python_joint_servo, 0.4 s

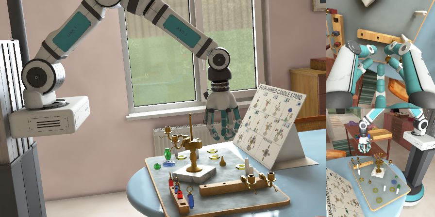R joints 6 39 92 3 49 26, 639 -56 210, -1 4 -100, 82 -57 -3, 35, tips 0 -26 146, 24 -7 146, 15 21 147, -15 20 146, -24 -8 146. Torso joints 707. Base. Camera 434 -1369 543, 1 99 -17, 100 -3 -9
arm.servo_j([0.112, 0.687, 1.611, 0.047, 0.854, 0.462])
arm.gripper.move(0.035)
arm.move_thumb(0.000, -0.026, 0.146)
arm.move_index(0.024, -0.007, 0.146)
arm.move_middle(0.015, 0.021, 0.147)
arm.move_ring(-0.015, 0.020, 0.146)
arm.move_little(-0.024, -0.008, 0.146)
torso.move(0.707)
base.move(0.000, 0.000, 0.000)

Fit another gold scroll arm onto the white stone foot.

arm.servo_j([0.199, 0.928, 1.351, 0.057, 0.875, -0.097])
arm.move_little(-0.025, -0.008, 0.146)
